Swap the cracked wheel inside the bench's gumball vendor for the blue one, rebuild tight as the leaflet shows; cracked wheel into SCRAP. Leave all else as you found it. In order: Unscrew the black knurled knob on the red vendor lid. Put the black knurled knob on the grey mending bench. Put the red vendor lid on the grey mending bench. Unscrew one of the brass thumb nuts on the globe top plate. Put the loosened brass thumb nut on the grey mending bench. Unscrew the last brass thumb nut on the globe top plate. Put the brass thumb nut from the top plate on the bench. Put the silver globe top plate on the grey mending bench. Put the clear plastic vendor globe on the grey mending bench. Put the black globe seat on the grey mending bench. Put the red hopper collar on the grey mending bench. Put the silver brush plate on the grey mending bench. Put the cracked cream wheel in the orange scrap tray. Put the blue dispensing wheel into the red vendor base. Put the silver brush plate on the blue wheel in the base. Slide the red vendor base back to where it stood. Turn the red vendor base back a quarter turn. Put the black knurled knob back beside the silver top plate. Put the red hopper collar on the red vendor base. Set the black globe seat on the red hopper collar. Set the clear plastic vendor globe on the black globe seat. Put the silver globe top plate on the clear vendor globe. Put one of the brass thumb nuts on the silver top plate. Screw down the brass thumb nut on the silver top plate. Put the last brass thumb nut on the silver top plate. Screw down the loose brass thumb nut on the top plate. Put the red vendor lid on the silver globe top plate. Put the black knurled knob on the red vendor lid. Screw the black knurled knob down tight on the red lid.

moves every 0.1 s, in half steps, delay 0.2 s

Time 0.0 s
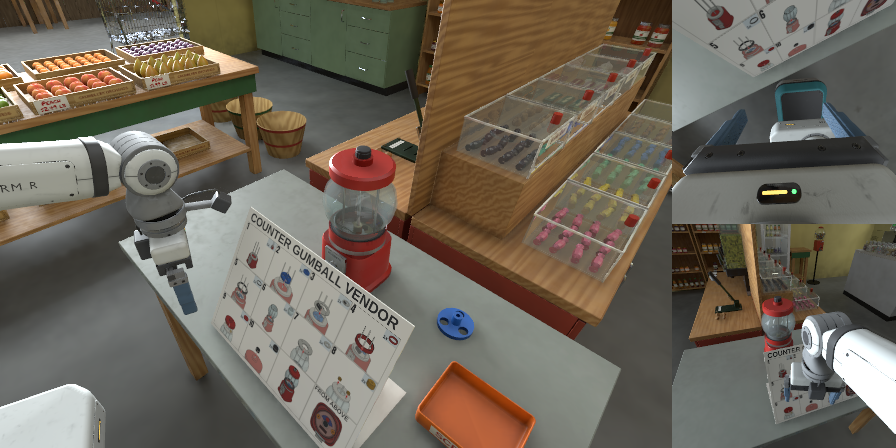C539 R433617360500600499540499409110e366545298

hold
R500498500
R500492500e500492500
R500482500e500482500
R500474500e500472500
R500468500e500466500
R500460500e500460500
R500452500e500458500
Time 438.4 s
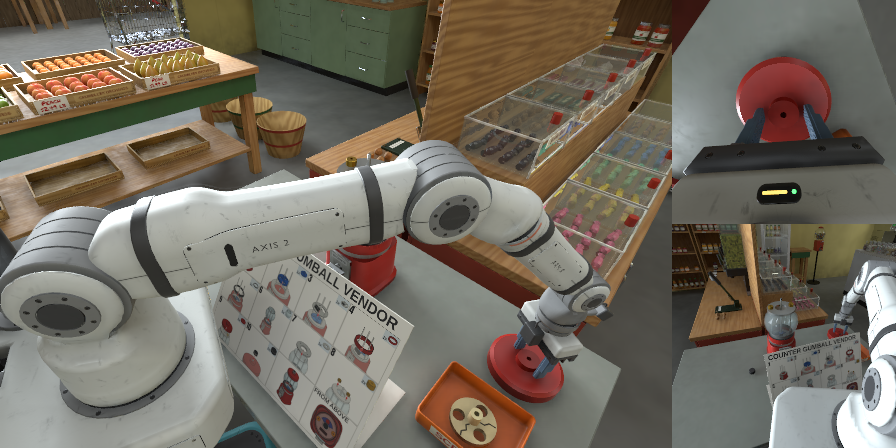C539 R599670356500600500518500402057e525557342

R499498498500500500460
R500500500500500500460
R500500500500500500460
R498500501500500500460
R499500498500500500490
R499500498500500500490
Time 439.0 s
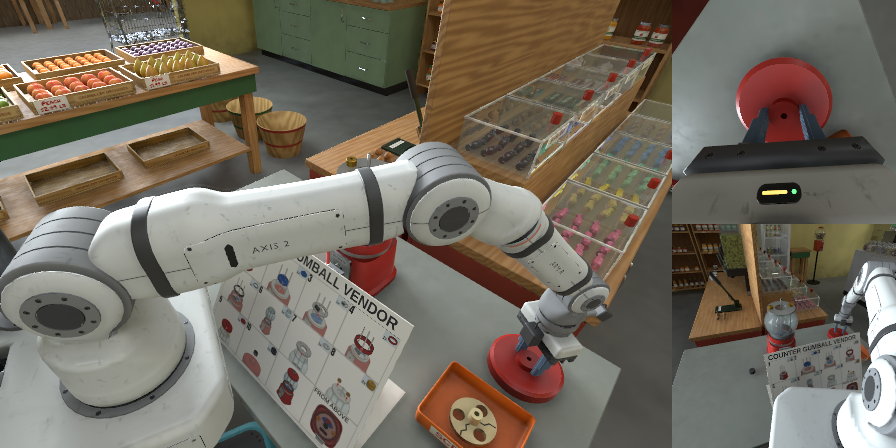C539 R599670356500600500518500402044e525557342

R499500498500500500490
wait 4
R500486500
R498470504
R489444512500498500500
R476422521500494500500
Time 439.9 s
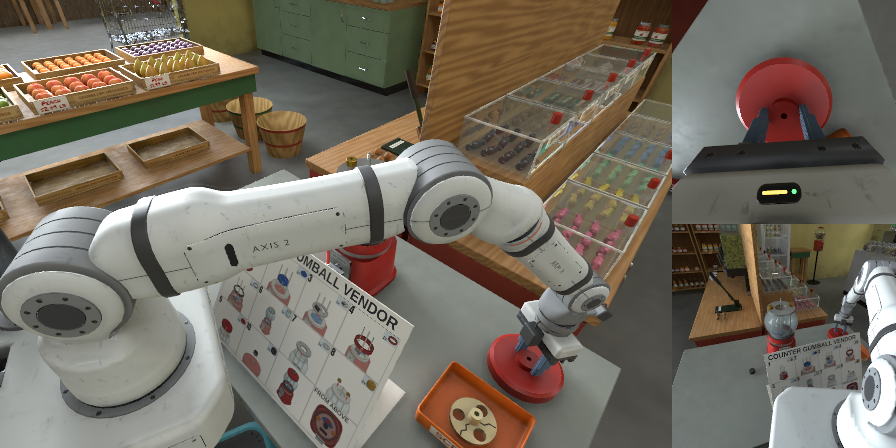C539 R599669356500600500518500402043e525556342

R462412532500490500500
R451412541500486500500
R445414547500486500500
R445412547500486500500
R444412545500486500500
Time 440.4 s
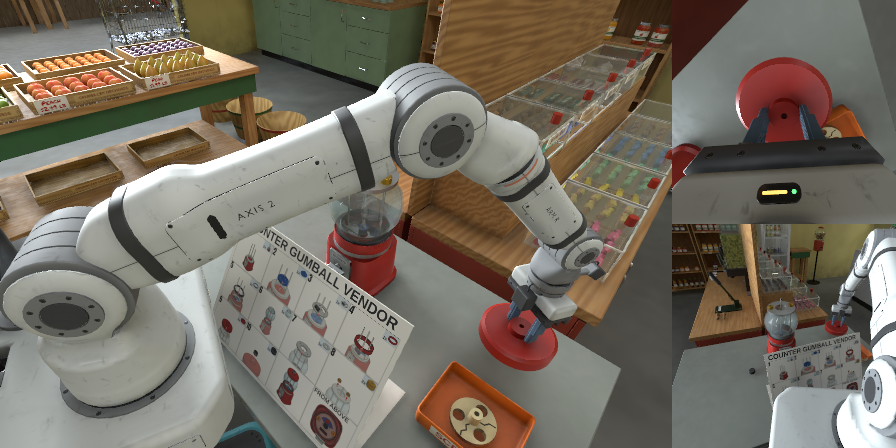C539 R590649364500600500527500404043e519537345

R444414545501486502500
R445414547501486502500
R447412545500486500500
R445412547500486500500
R445414547500486500500
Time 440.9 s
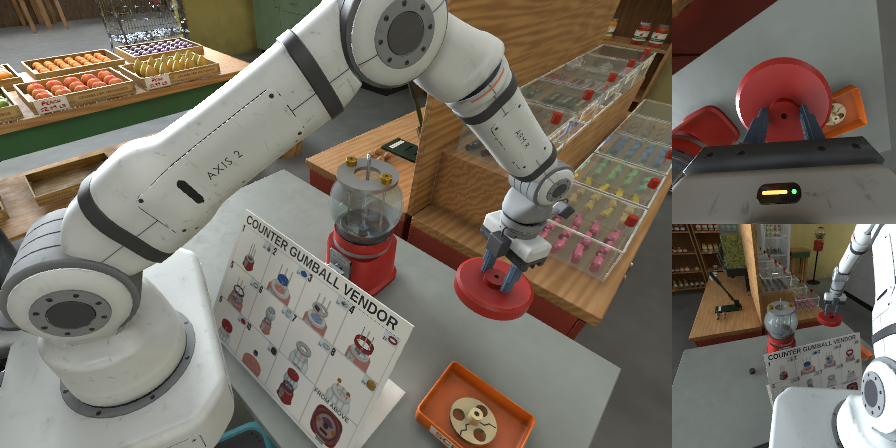C539 R575626376500600500539500408043e506515351

R447414545498486501500
R447414545498486501500
R445414547501486502500
R445414547501486502500
R445414547500486500500
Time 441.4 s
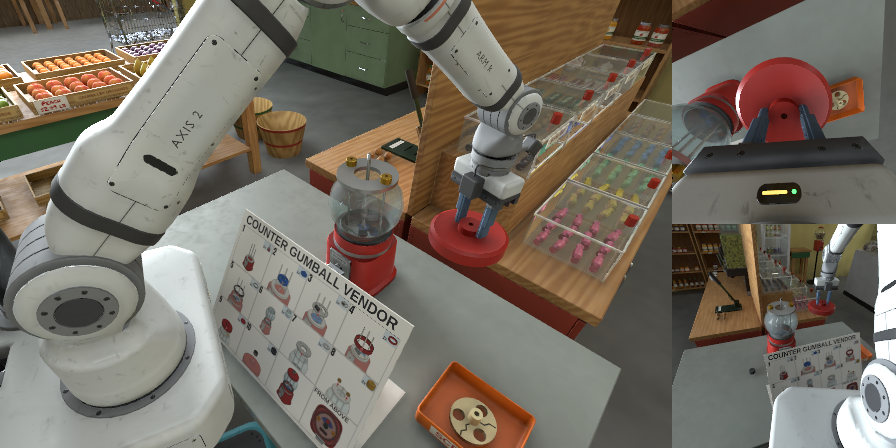C539 R560604388500600499551499414043e490499354

R445416547500484500500
R442420549500484500500
R438426553500486500500
R430440560500486500500
R424456565501484502500
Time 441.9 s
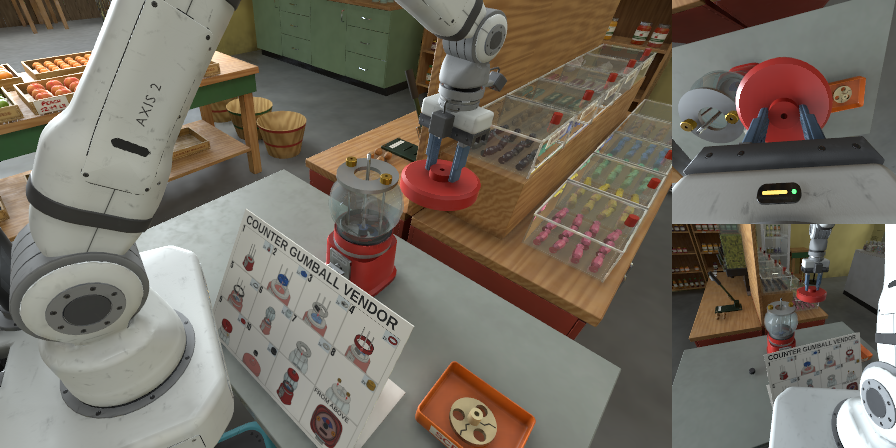C539 R545582401500600500562499422043e475489354

R421472567501484502500
R419486569500486500500
R424496562500488500500
R433502554501490502500
R456518535501492502500
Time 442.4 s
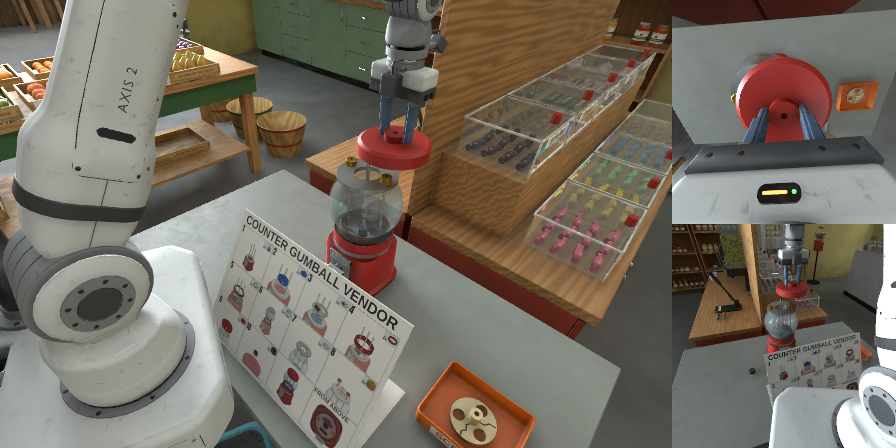C539 R524574419501600499572499431043e463484358

R477536519
R491544508
R497540503
R499534498
R500528497
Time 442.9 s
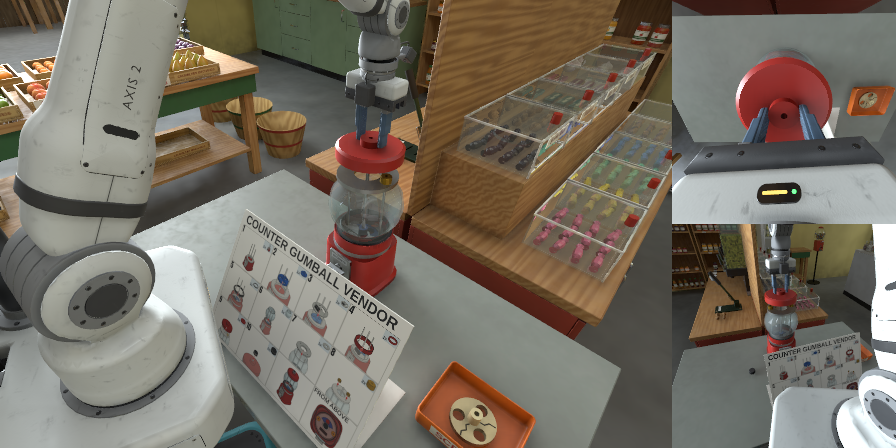C539 R516583426500600500575500434043e461485362

R500526497
R500526500
R499524498
R499518498
R500510500
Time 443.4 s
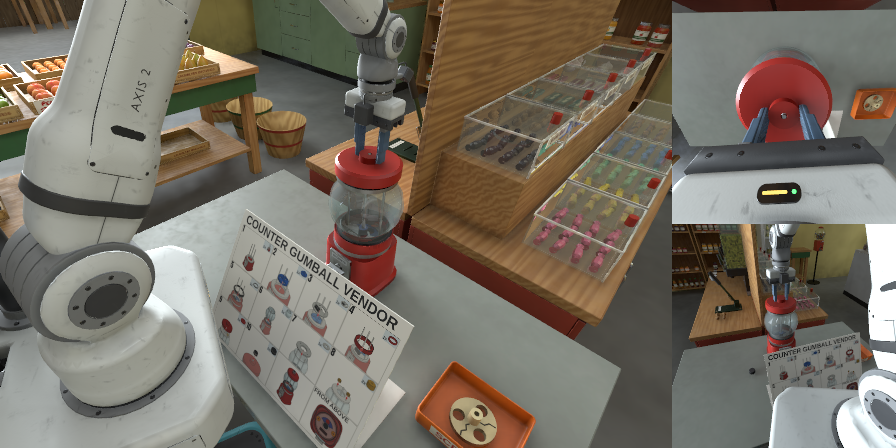C539 R516591426500600500575500434043e463487365

hold
hold
R500502500500500500513
hold
hold
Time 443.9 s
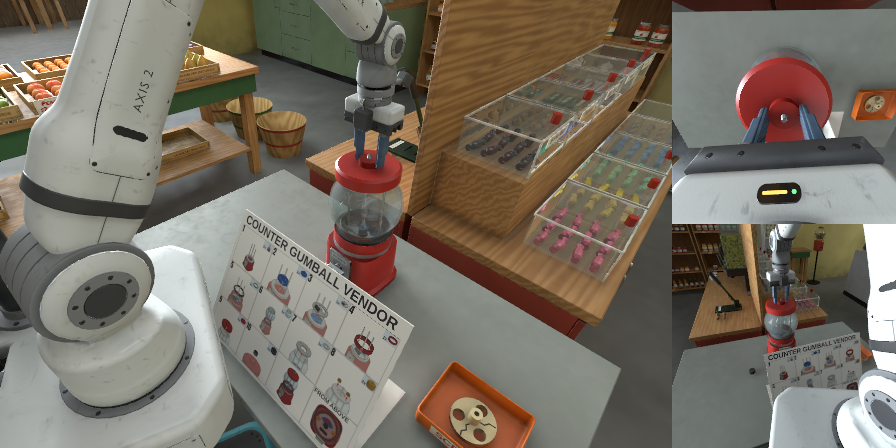C539 R516593426500600500575500434043e464488366

hold
hold
hold
R500488500
R499474498
R496456501
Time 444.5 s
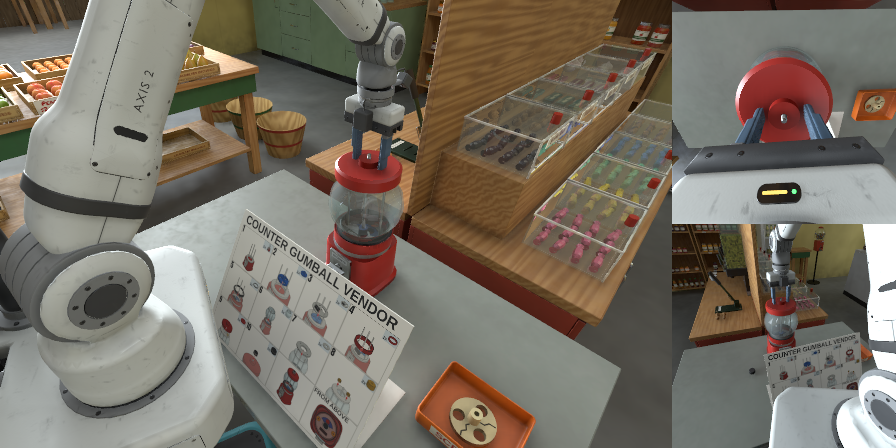C539 R516593426500600500575500434056e464488366

R490448503500498500500
R471456512500496500500
R447468521500494500491
R425472529500492500500
R412474533500492500500
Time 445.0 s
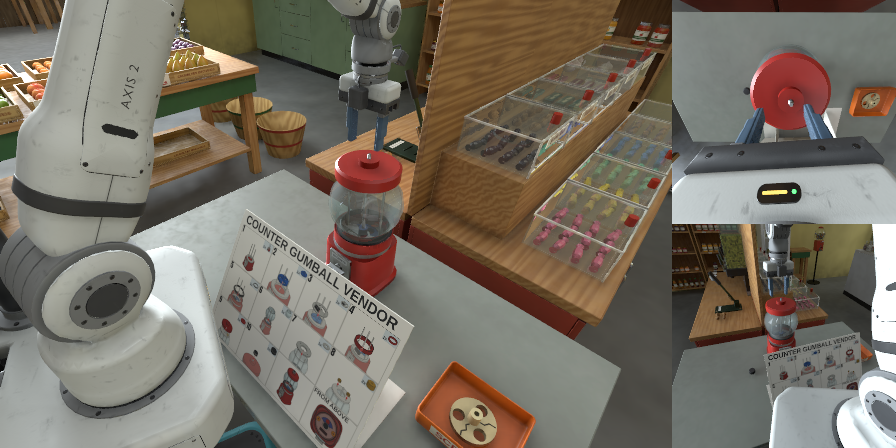C539 R512582428500600500577500436056e460485363

R406482535500492500500
R408496537498490501500
R418522533500488503500
R433548526501488502500
R452574517500488500500
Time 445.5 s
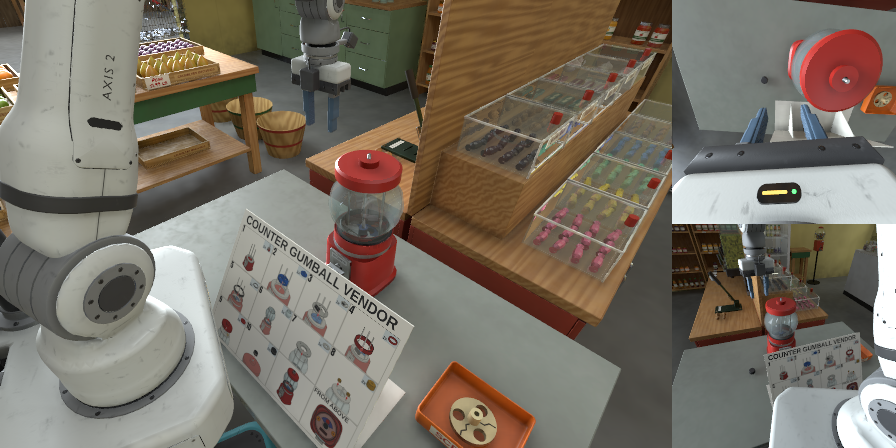C539 R488578437501600500582499442047e449481363

R466590513500490500500
R477600509501490502500
R482600507501490502500
R483600504500492500500
R483600504500492500500
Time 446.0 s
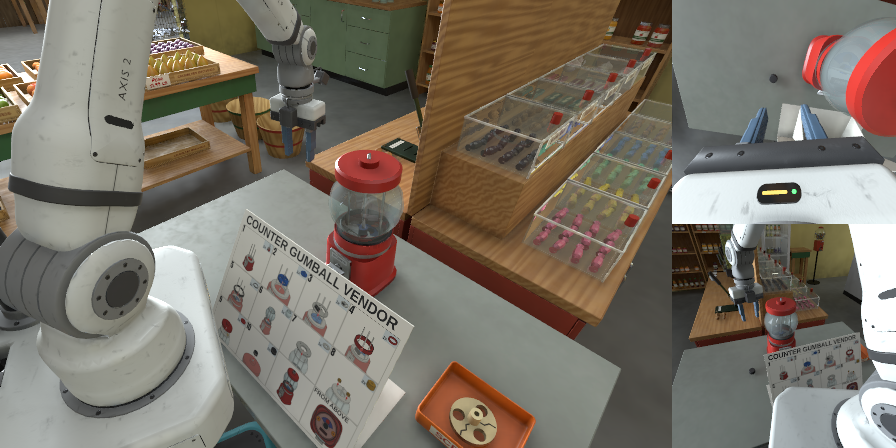C539 R478601441500600500587500451047e448486372

R484600506502490499500
R484600506502490499500
R483600504500492500500
R484600506500492500500
R484600506501490502500
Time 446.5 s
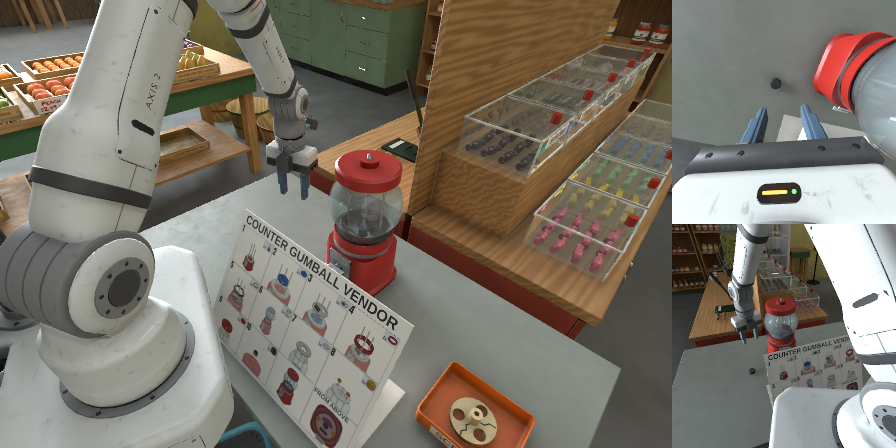C539 R473629443500600500591500459047e452497387

R483598504501490502500
R485590505502492499500
R485580505502494499500
R490558503500494500500
R494534502
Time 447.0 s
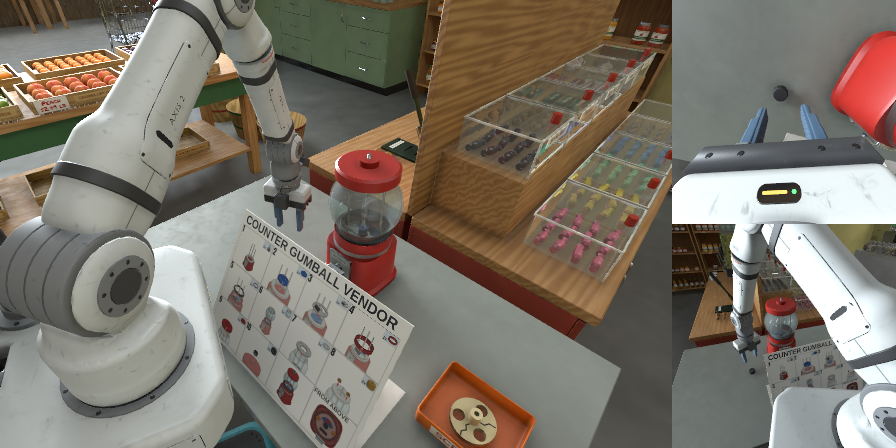C539 R469655445500600500594500466047e454513401

R497514500
hold
R500500500
hold
hold
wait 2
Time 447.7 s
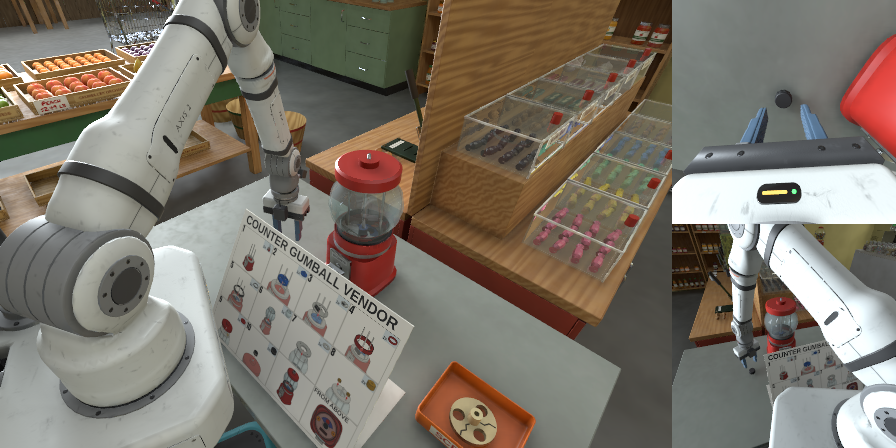C539 R468662445500600500595500468047e455520406

R500510500
R499522498
R497538497
R497550497
R497548497
R499540498
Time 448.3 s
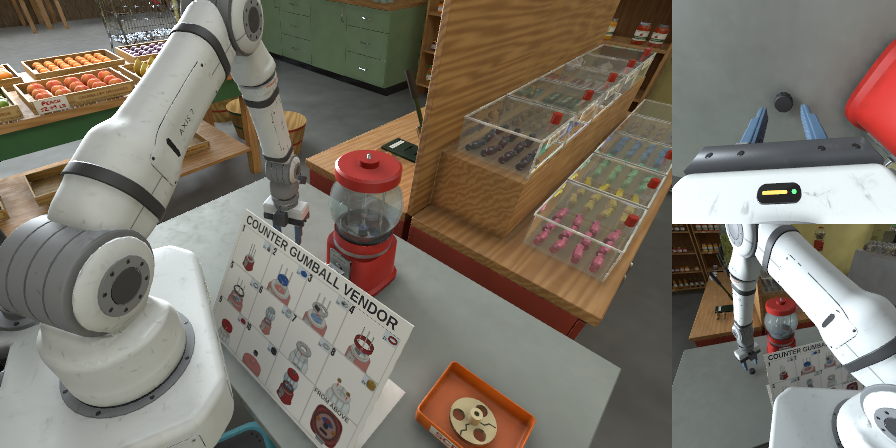C539 R467668445500600499595500468047e455524408

R500530497
R500524500
hold
R500504500
R500500497502500499460
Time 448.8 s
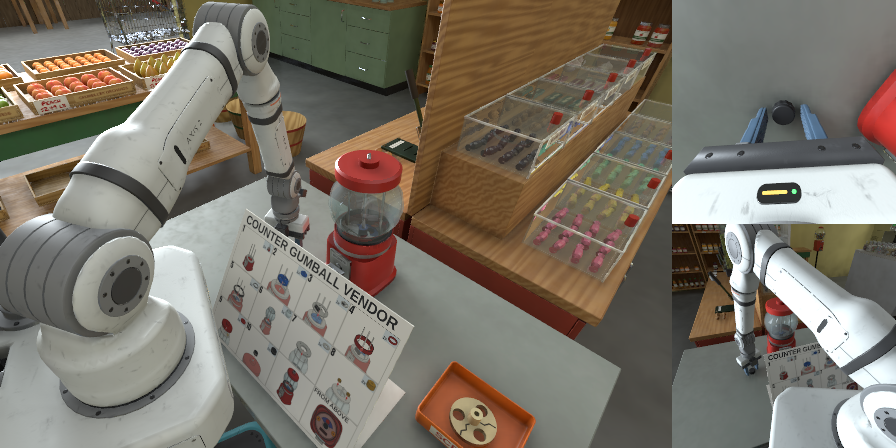C539 R467677445500600500595500468047e456532412

R500500497502500499460
R500498500500500500460
R498498501500500500462
hold
R500500500
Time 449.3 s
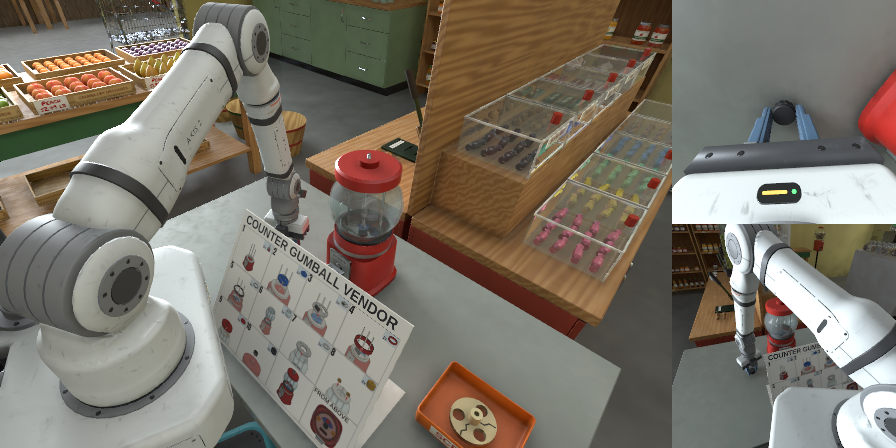C539 R467677444500600500595500468033e456532412

hold
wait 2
R500486500
R500472500500498500500
R503450495500488500500
R507430489498478501500
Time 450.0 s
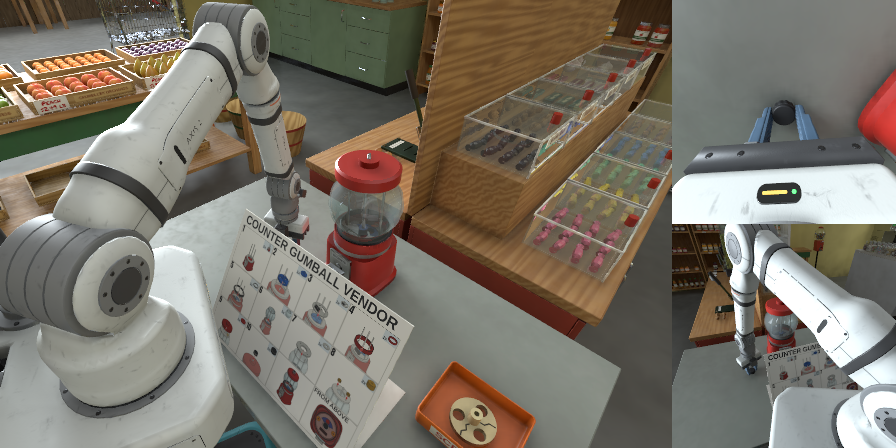C539 R467676444500600500595500468033e456532412

R513414484498462501500
R517406480500448500500
R519400476500440500500
R518398474500438500500
R518400474500438500500
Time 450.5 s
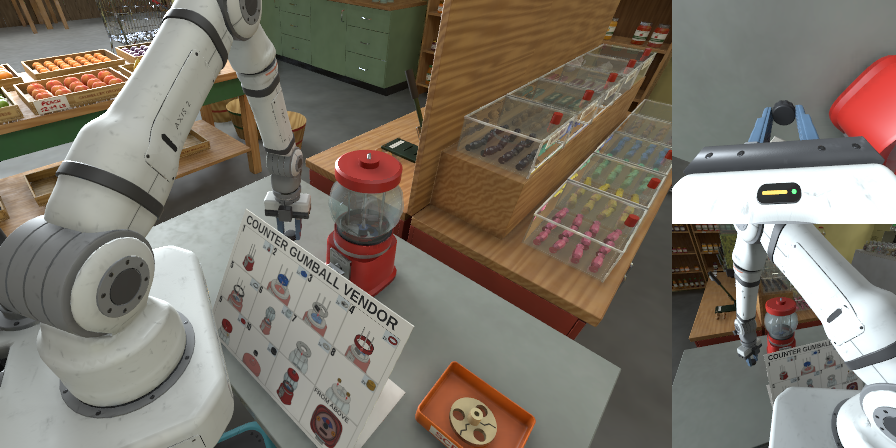C539 R470657441500600500600500496033e456515402

R520400475499440498500
R520398475499440498500
R519398476500438500500
R519400476498438501500
R519400476497438500500
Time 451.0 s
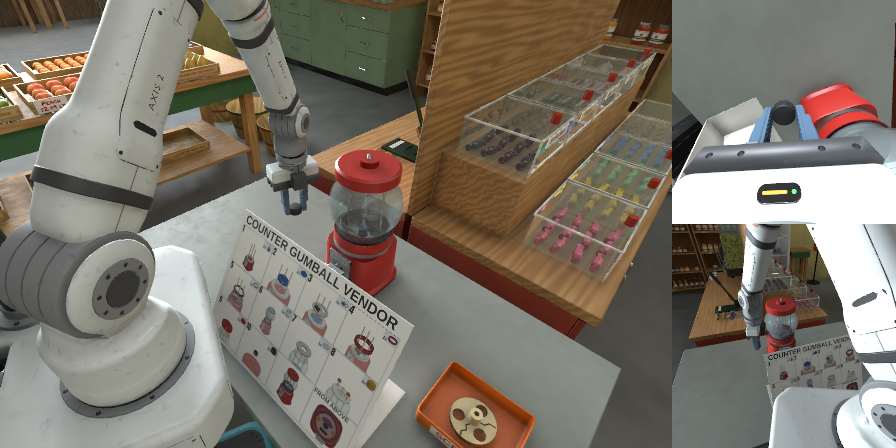C539 R475629434500600501586499551033e453495384

R519400476500438500500
R520400475500438500500
R525400476500438500500
R532404478500434500500
R550416484500430500500
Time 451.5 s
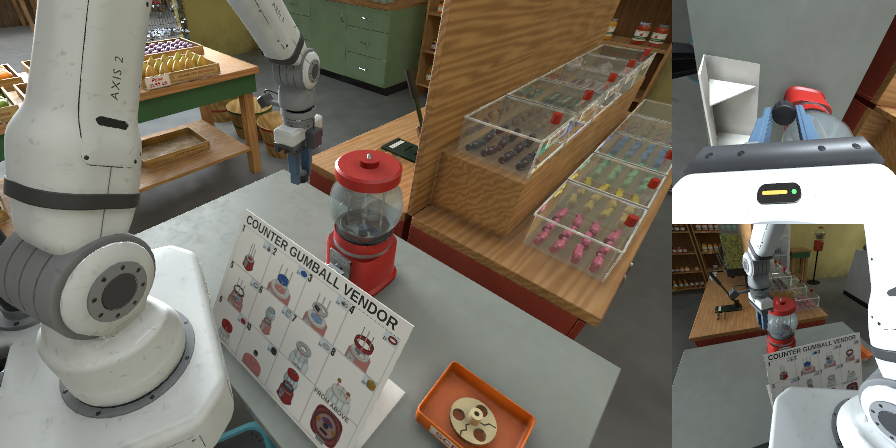C539 R480602427500600500544500590033e448482365

R570434490499426498500
R589460500499428498500
R599482508500432500500
R596494511500440500500
R584500510502450499500
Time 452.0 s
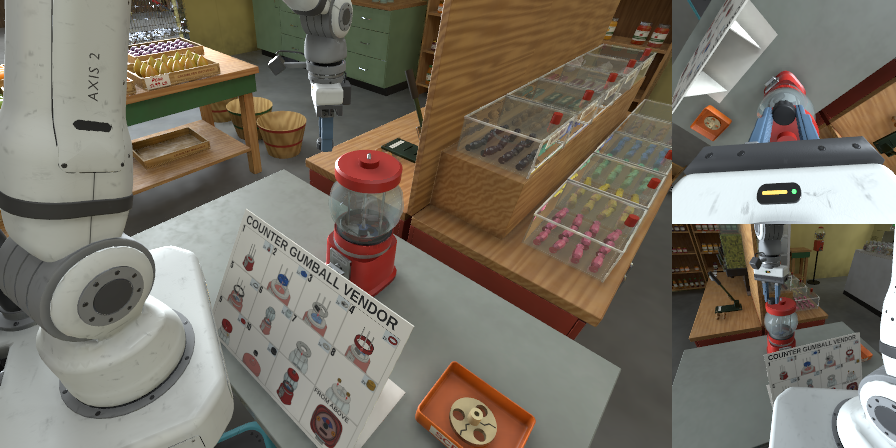C539 R495582423500600500481500598033e450479357

R562506508502464499500
R541512505502476499500
R520522502500488497500
R506532500
R498530501500498500500
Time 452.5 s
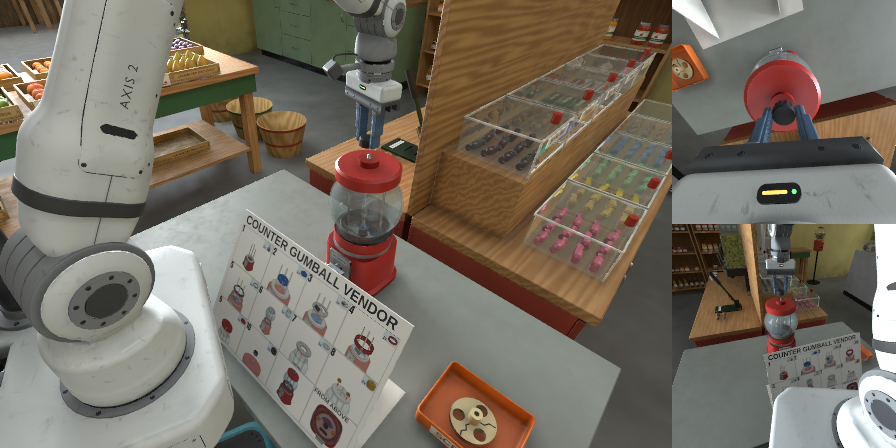C539 R515582426499600500443500582033e460485362

R497524500
hold
R499506498
hold
hold
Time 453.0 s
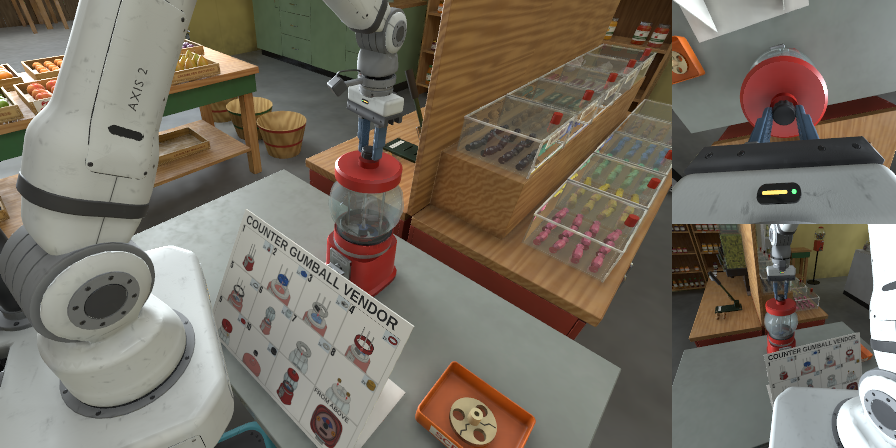C539 R516588426500600500441500581033e462486364

R499506498500550500500
R499506498500600500500
R499506498500620500500
R498506501500622500500
R498506501500622500500
R498506501500622500500
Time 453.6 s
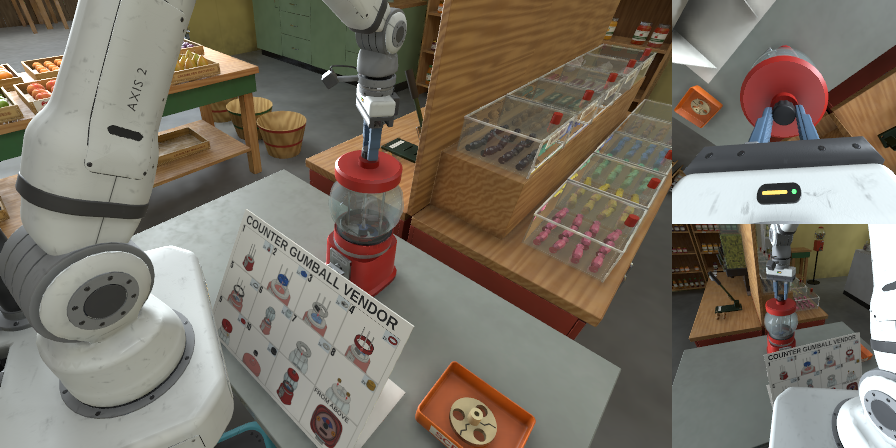C539 R516588426500600500495500600033e462486364

R498504501500622503500
R498504501501622502500
R500504503500622500500
R500504503500622503500
R500504503501622502500
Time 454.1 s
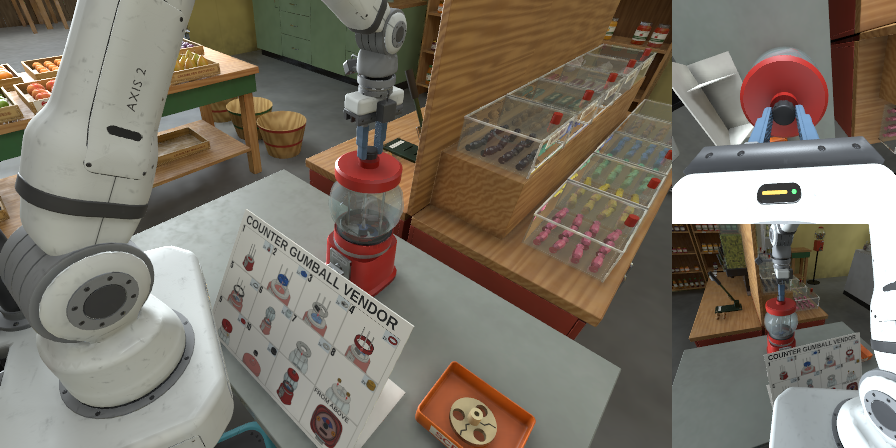C539 R516588425501600500588499548033e462486364

R500504503501622502500
R500504503500622503500
R501504502500622503500
R501504502501622502500
R503504503501622502500
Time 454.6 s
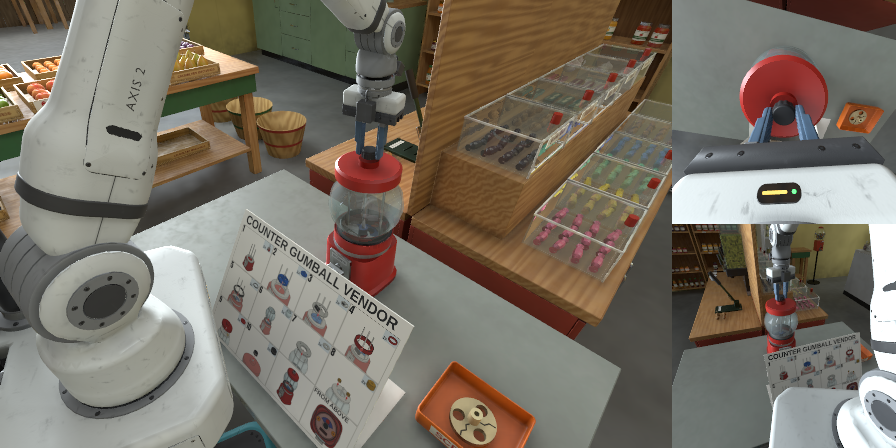C539 R516588425501600500581499442033e462486364

R501504502501622502500
R501504502501622502500
R503504500500622500500
R503504500500622500500
R503504500500622500500
